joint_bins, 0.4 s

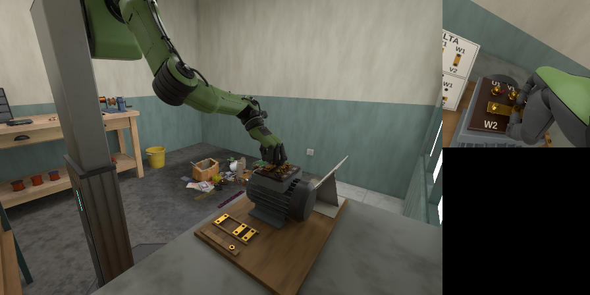R joints -15 43 91 -88 114, 298 -547 191, 4 -14 -99, -28 -95 12, 9, tips 18 30 106, 18 64 107, 7 44 67, -10 41 59. Torso joints 944. Base. Camera -271 -861 469, 68 66 -32, 70 -72 -1

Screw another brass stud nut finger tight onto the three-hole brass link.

75 163 143 229 44 4 128 132 128 129 123 128 127 128 132 128 128 132 128 128 128 128
